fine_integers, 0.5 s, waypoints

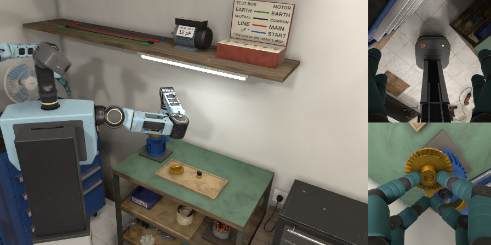R 394 -516 205, 12 1 -99, -11 99 0, 16, tips 18 -17 131, 19 15 131, -19 6 130, -19 -6 130. L 473 41 416, 0 0 -100, 0 -100 0, 112, tips 19 66 131, 19 -66 131, -19 -66 131, -19 66 131. Base. Camera -1115 -222 1038, 86 -23 -46, -24 -97 4
39370,-51598,20521,-1628,30196,61,1607,1849,-1687,13058,1857,1540,13077,-1857,556,13022,-1857,-554,13048,47276,4122,41638,-31412,-8,-17,11170,1857,6610,13104,1857,-6607,13105,-1857,-6607,13104,-1857,6613,13102,0,0,0

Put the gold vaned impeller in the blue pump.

46427,-46652,20141,-7635,29157,604,132,1849,-844,12728,1857,110,12507,-1857,-622,12418,-1857,695,12422,47305,4171,41614,-31410,-9,-5,11170,1857,6610,13104,1857,-6607,13105,-1857,-6608,13104,-1857,6613,13102,-10,-7,-1
